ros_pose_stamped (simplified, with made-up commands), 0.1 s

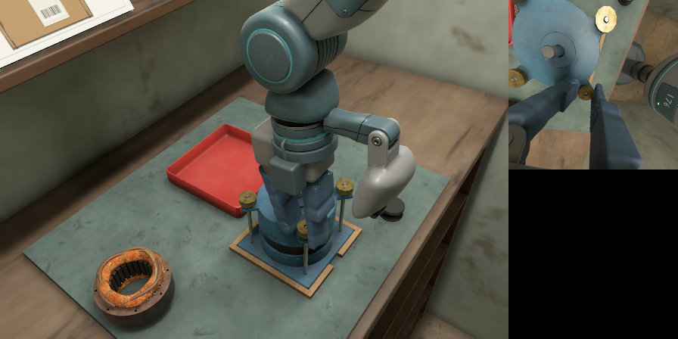R 462 -172 121, -12 5 -99, -91 39 13, 23. Camera 412 180 545, 25 -71 -66, -96 -28 -6
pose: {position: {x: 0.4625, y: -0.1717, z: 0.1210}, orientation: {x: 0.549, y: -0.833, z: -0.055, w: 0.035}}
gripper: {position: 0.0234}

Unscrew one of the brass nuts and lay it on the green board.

pose: {position: {x: 0.4600, y: -0.1774, z: 0.1208}, orientation: {x: 0.743, y: -0.666, z: -0.042, w: 0.051}}
gripper: {position: 0.0000}
